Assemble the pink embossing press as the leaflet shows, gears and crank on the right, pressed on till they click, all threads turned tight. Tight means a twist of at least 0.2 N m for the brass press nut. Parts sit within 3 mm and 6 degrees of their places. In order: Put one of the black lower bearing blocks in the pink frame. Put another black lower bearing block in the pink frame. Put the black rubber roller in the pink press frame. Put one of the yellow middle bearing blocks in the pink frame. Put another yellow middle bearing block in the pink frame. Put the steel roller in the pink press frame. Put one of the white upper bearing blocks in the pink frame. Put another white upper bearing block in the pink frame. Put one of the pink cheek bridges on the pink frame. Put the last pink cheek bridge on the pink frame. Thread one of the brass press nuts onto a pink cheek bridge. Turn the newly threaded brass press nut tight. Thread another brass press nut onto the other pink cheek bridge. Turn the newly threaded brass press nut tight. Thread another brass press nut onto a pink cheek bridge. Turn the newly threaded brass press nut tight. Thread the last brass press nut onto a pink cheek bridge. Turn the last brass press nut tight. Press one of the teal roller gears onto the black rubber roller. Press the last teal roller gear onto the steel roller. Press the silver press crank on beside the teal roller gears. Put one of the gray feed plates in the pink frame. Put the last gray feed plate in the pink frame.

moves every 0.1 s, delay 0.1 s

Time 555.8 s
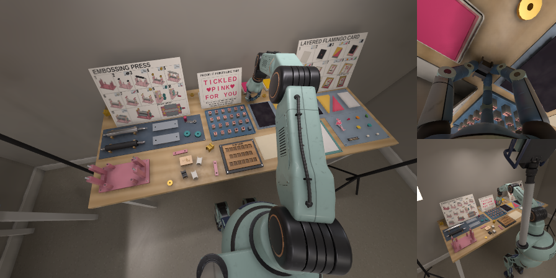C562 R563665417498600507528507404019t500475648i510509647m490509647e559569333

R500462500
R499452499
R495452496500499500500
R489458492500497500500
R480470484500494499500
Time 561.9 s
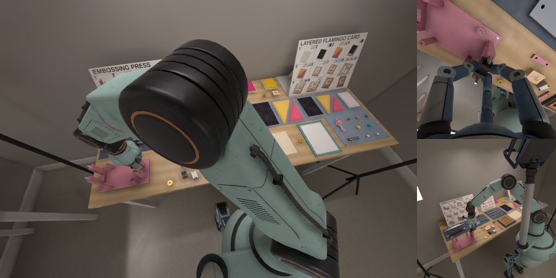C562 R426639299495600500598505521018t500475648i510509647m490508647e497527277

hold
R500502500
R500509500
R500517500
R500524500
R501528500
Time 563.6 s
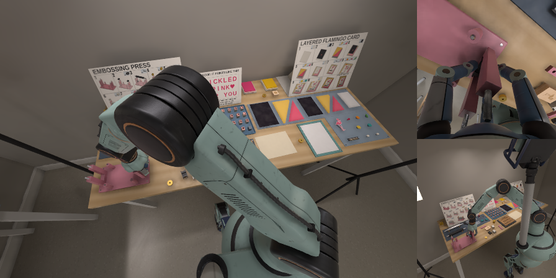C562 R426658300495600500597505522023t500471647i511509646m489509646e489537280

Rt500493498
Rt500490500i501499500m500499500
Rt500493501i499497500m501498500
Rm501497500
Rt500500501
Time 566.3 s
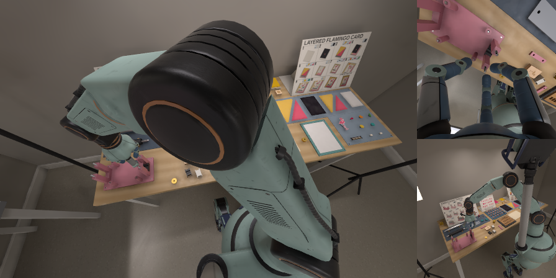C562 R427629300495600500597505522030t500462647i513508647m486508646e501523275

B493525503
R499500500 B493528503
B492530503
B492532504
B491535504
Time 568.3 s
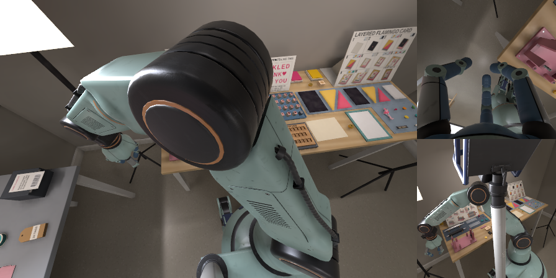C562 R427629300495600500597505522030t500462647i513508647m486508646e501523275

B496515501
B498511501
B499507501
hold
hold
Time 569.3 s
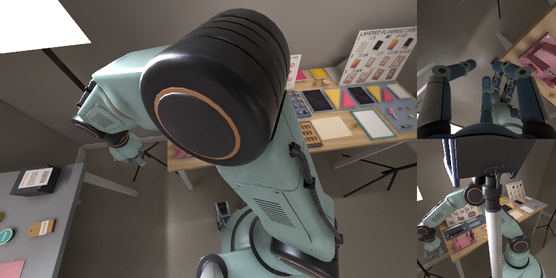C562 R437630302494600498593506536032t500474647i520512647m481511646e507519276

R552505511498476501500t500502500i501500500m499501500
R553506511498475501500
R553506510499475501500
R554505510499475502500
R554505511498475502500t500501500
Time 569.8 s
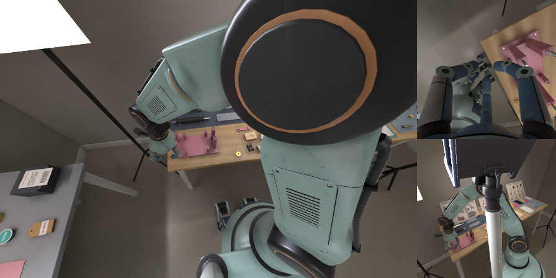C562 R465633308493600493567510574032t500475647i520511646m480512646e523512277

R553505511499475502500
R553506511499475502500
R553506511499475502500
R553506511499475502500
R553506510499475502500
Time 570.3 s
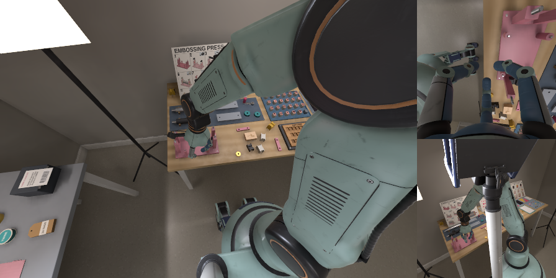C562 R494636314492599488527514595031t500476647i520511646m480512646e535509278

R553506510499475503500
R553506511499476503500
R553506511499476503500
R553506511500475504500
R553506511500475504500
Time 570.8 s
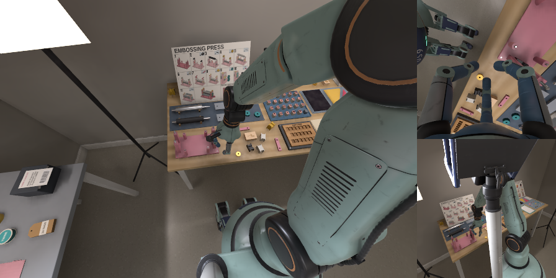C562 R523639320491598483481515597031t500476647i520512646m480512646e544509281

R553506511499475504500
R551508511499476504500
R547511510500478504500
R538519508500482503500
R527527506500487502500
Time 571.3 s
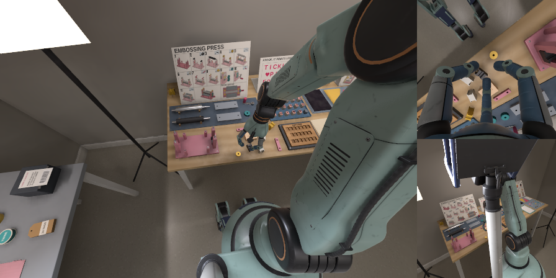C562 R548645325490597478442512581031t500476647i520512646m480512646e553513290

R514529504500493500500
R505524502
R501514500
R500504500
hold
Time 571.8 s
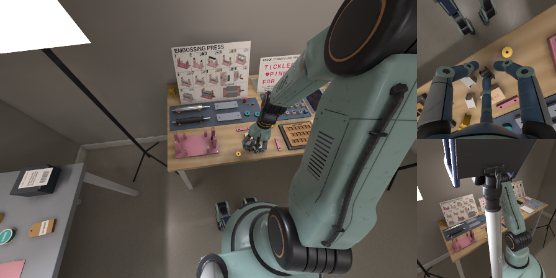C562 R552655326491597477437512577031t500476647i520512646m480512646e554519299

hold
R500506502500499500500
R500512504
R500513503
R500511501
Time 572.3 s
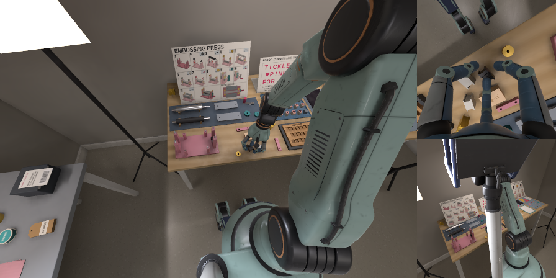C562 R552659327491597477437512576031t500476647i520512646m480512646e554521302

R500508500
R500506500
R500504500
hold
hold
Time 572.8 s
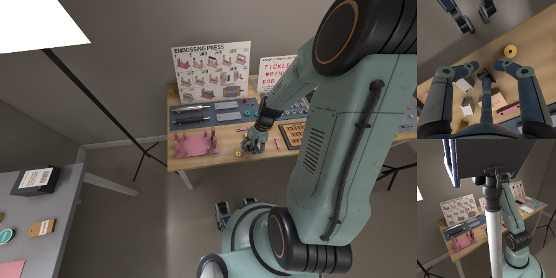C562 R552662327491597478437512577031t500476647i520512646m481512646e554523304

R499501499m498500501
R497501494m499500501
R496501489
R495500486m499501501
R494500485m498501501
R494501485m498501501
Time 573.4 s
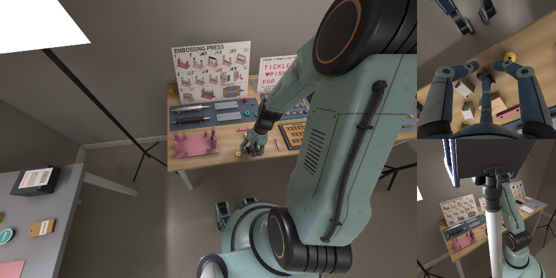C562 R551662323492597478437512577031t500476647i520512646m480511646e553521302

R495500487
R497499492m498502501
R499497497
R500493500
R500489500
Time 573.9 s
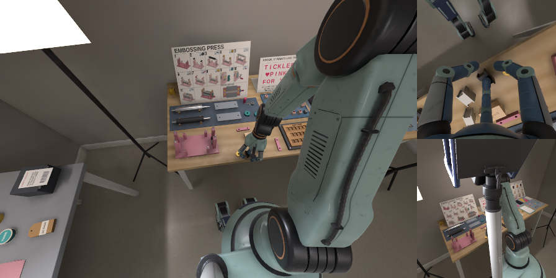C562 R549661318492597478437512577033t500476647i520512646m478513647e553519300

R500488500m501499499
R500488500
R500492500
hold
hold
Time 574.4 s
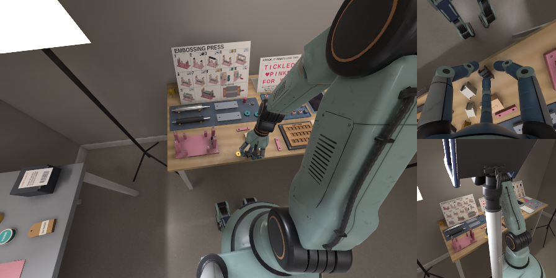C562 R549655318491597478437512577032t500476647i520512646m479512646e553516296

hold
R500491501500503499500t500488500i511506500m490506500
R501484501500508498500
R502486503501522495500
R504493504501536491500
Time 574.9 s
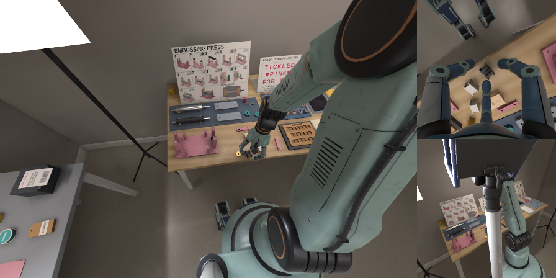C562 R549651319492598480451514586053t500465647i530517647m471517646e553513291

R504499505502545489500i501501500
R505503505503549489500
R505504505503550491500
R505503505503550492500
R505503505504551492500
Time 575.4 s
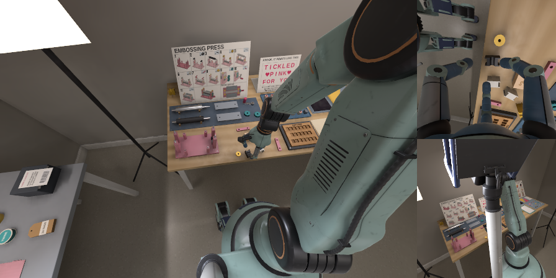C562 R552652322496599490539511591055t500464647i531518647m469518646e553512289

R505504505505551493500
R504507505505548495500
R504511504504542497500
R503515503503529498500
R502517502502514499500
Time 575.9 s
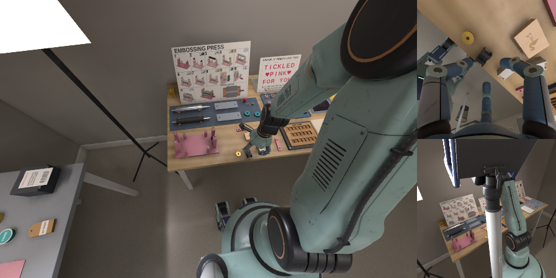C562 R554657325499600499593501536055t500464647i531518647m469518646e553514292

R500512501501505499500
hold
hold
hold
Ri488493502m511493502
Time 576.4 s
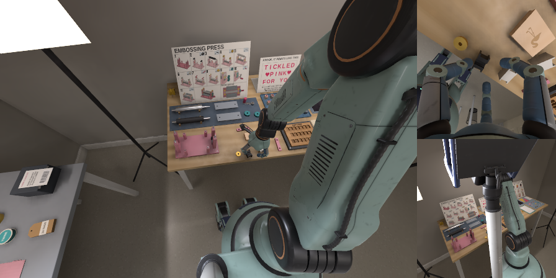C562 R554660325500600500595500532055t500464647i531518647m469518646e553516295

hold
Ri487493500m512493501
Ri489494498m511494498
Rm508496498
hold
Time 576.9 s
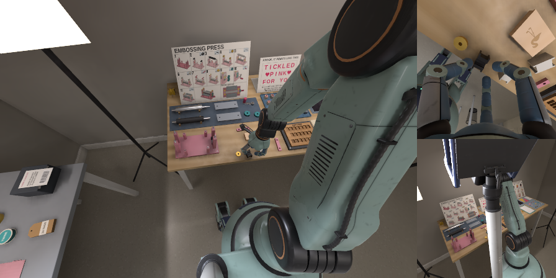C562 R554660325500600500595500532032t500464647i515509647m484509647e553516295

hold
hold
hold
R501506500
R501512500
R500513500
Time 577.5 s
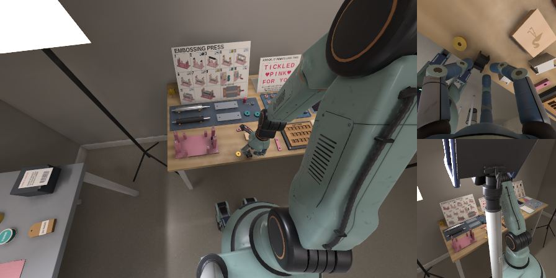C562 R555662325500600500595500532029t500464647i513508647m486508646e553518298

R500511500
R500508499
R500505500
hold
hold
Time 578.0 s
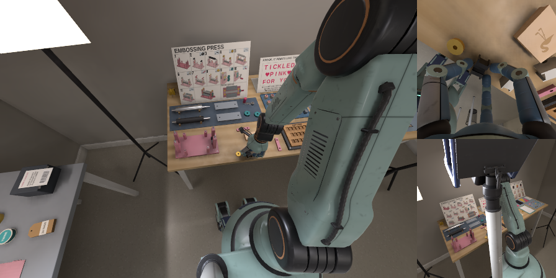C562 R555666325500600500595500532029t500464647i513508647m486508646e553520301

hold
Rt500509500i497498500m503498500
Rt500507502
Rt500507501m503498500
Rt500507501i498499500
Rt500509499i497498499m503498499
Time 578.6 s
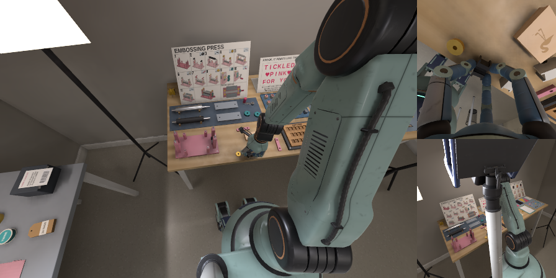C562 R555666325500600500595500532022t500471648i511507647m489507647e553520301

Rt500510499i496497499m504496499
Rt500513497i495495497m505495498
Rt500515496i494493497m505493498
Rt500517493i494491496m505491497
Rt500518493i495489495m505489496
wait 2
R500490500t500507497i500497499m500497498
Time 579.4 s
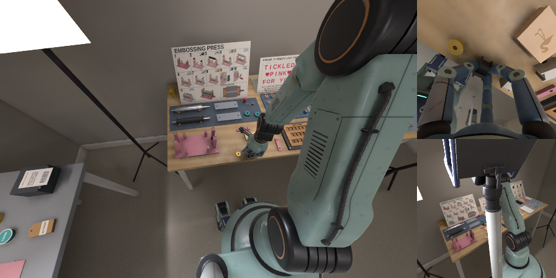C562 R555666325500600500595500532019t500475649i510508647m490508648e553520301

R500477500i500494498m499496498
R500463500i500492497m498494498
R500453500i499490497m500491497
R500448500i498489497m501490497
R499449500500498501500i497489497m503490497
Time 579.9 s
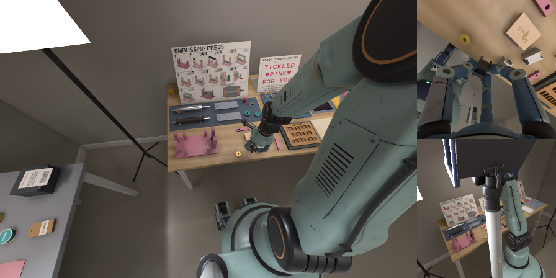C562 R555645325500600501595500532020t500472649i511506646m489506646e552508281

R492455501500492501500
R482464502499484501500
R469478503500473501500
R459488505501463501500
R452496504501456502500
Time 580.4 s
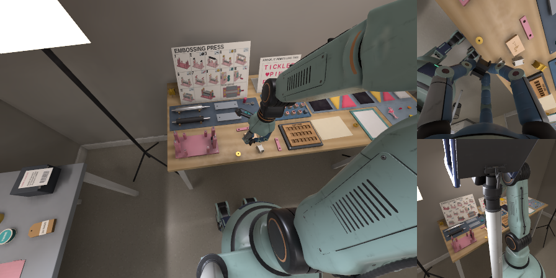C562 R542629326499600502576500566019t500471649i510504646m489504646e550503266

R447499504502452502500
R446500505503451502500
R446500505503451502500
R446501504503451502500
R445501504503451502500
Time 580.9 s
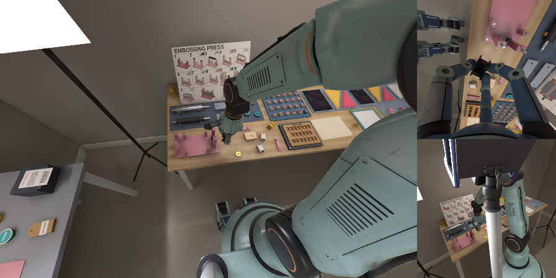C562 R514628328495600504495496600019t500470649i510504646m489504646e545505271

R446501504504451502500
R446501505504451502500
R446501505505452502500
R445501504506451501500
R446501504506451501500
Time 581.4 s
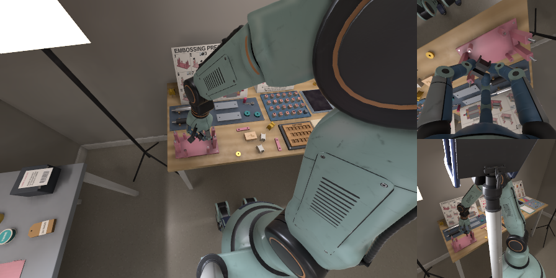C562 R484628329490599505419489557019t500470649i510504646m489504646e534509278

R447501504506452501500
R451502504506457501500
R457504504506462500500
R474509502504476500500
R490514501
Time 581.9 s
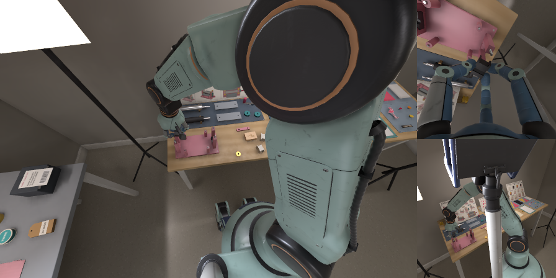C562 R461630331487599507401488488019t500470649i510504646m489504646e522515283

R499512500500498501500
R500507500500500501500
R500503500
hold
hold
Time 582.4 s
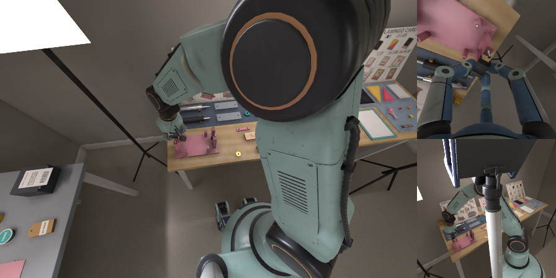C562 R461633331486599507402487487019t500470649i510504646m489504646e521516284

R499502500500500497500
R498503499501500495500
R497503499501500495500
R498501500501501496500
hold
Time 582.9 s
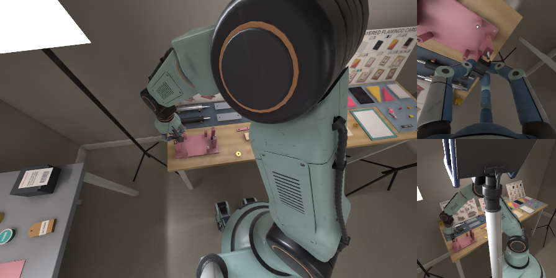C562 R460635331493599508401494487019t500470649i510504646m489504646e518518285

R500500500
hold
hold
R500503500
R500505500
R500506500
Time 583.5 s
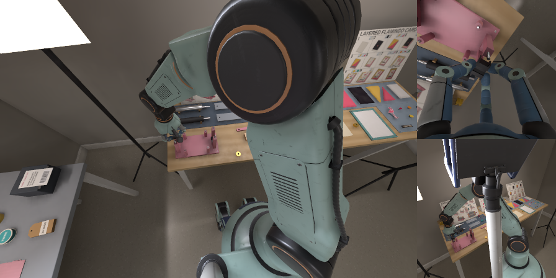C562 R460636331493599508401494488019t500470649i510504646m489504646e517518285

R500505500
R500504500
hold
R499501499499499499500
R497501498499499498500
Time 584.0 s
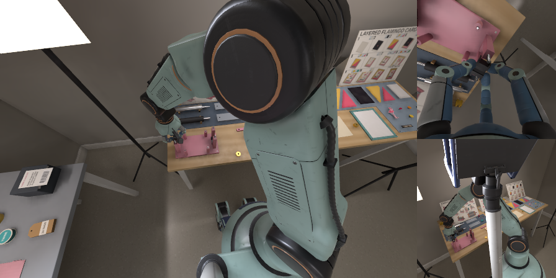C562 R460637331493600508401494487019t500470649i510504646m489504646e516519286

R496502498497500494500
R496503500495500490500
R498503501495499490500
R500503501497499493500
R501502501499499497500
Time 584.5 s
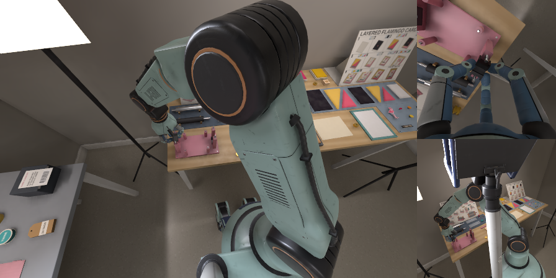C562 R459638330506600502401506486019t500470649i510504646m489504646e511524288

R500502501
hold
R500501500
hold
hold
R500508500
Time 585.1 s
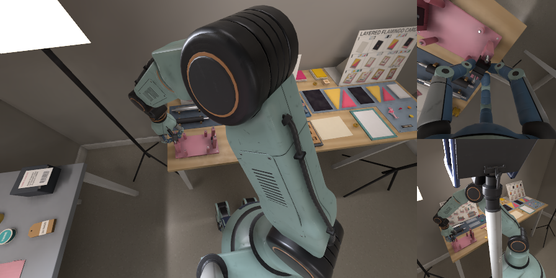C562 R459639331508600501401508485019t500470649i510504646m489504646e510525289

R499518500
R499525500
R500528500
R500528500
R500527500500500500500
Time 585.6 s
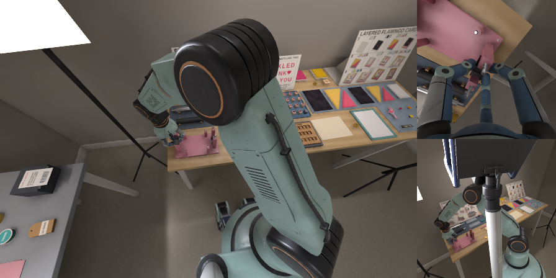C562 R459651331508600501401508485019t500470649i510504646m489504646e505531293

R500520500
R500512500
R500505500
R500502500
hold
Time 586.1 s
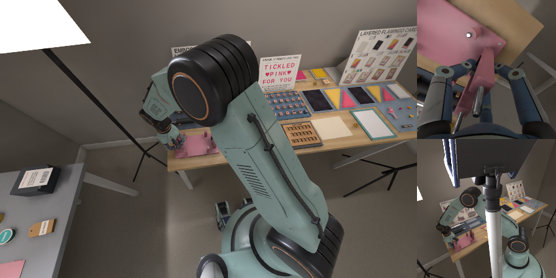C562 R458658331508600501401508485019t500470649i510504646m489504646e503535295

hold
Rt500492499i504503500m496503500
Rt500494498
hold
Rt500492498i503502500m497502500
Rt500496499i501501500m500501500
Rt500499500i499501501
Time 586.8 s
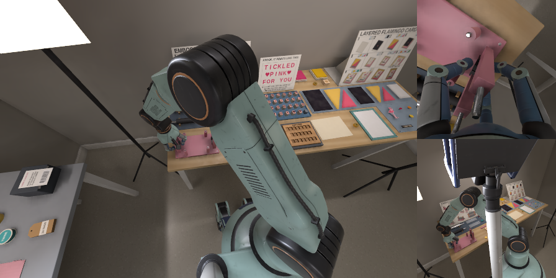C562 R458658331508600501401508485032t500461647i514507646m485507646e503535295

Rt500503500i499501500
Rt500503500i499500500m501500501
Rt500502500
Rt500502500
Rt500501500
hold
Rt500505500i513508500m487508500
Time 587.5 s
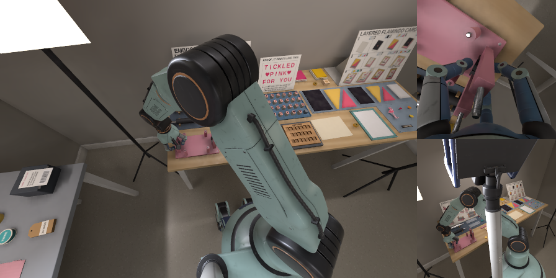C562 R458658331508600501401508485029t500464647i514507646m486507647e503535295

R498497500t500496500i521513500m479513500
R496491500
R496476500i512507500
R498461500
R499451500
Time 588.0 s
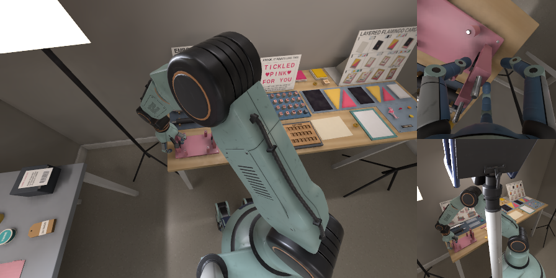C562 R457651331508600501401508485062t500460647i533520647m466520647e506530292

R501451502500503500500
R506467516501516500500
R512488531502531501500
R515503543502542502500
R517509547502548503500
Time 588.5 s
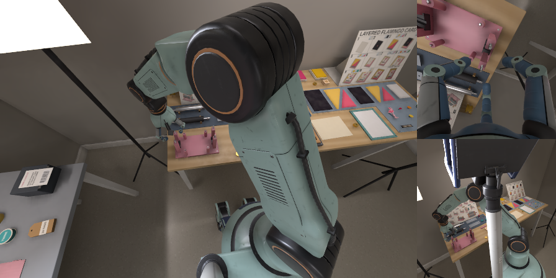C562 R460634340507600501402506517064t500460647i534520647m465520647e512526293

R519512549502550503500
R519512549503549502500
R519513548502548502500
R517516544502545503500
R514524535501536502500
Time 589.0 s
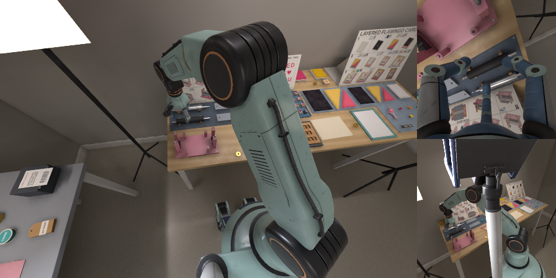C562 R470641366502600500453501588064t500460647i534520647m465520647e515538307

R509530524501525501500
R504529512501513501500
R502524504501505500500
R501513501
R500505500
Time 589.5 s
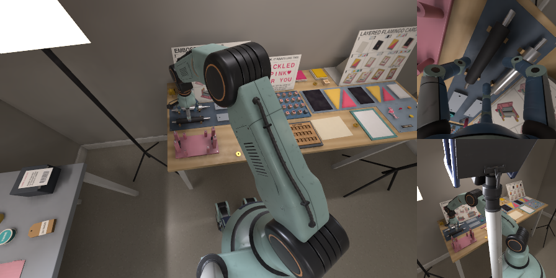C562 R473655375500600500485501599064t500460647i534520647m465520647e514547314

hold
hold
R500508499
R501517499
R501520499
